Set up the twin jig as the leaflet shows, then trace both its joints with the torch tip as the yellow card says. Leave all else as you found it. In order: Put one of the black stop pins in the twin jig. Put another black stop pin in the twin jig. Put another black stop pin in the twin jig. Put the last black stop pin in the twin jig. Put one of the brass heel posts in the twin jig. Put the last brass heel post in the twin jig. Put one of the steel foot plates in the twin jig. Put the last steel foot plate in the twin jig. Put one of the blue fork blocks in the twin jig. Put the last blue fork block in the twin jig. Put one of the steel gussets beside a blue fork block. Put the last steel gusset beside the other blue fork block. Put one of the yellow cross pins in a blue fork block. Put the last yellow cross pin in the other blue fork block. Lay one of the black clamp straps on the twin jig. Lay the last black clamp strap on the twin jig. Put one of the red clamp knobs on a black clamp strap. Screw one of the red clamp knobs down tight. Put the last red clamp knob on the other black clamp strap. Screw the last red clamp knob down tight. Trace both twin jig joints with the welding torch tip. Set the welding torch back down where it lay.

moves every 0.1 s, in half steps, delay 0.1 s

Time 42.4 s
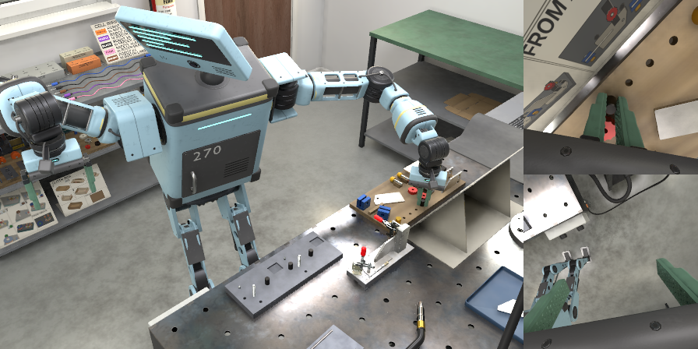C536 R387676474500600500412500453110e342642533 L631773581501600499406502535012e595695645

L499460498
L489446495
L476442485
L450454468
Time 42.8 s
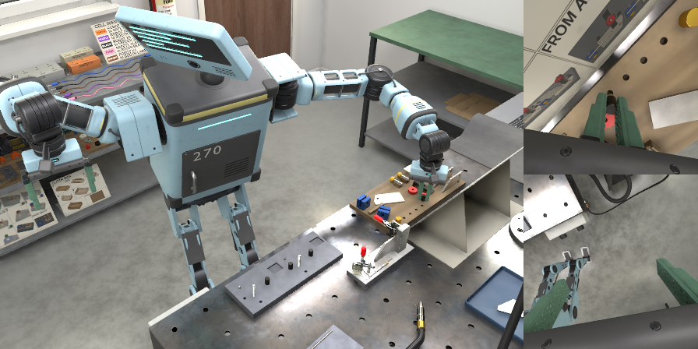C536 R387676474500600500412500453110e342642533 L630766580501600499406502535012e594693647

L428468454
L417476445e507492474
L412480444
L412480444
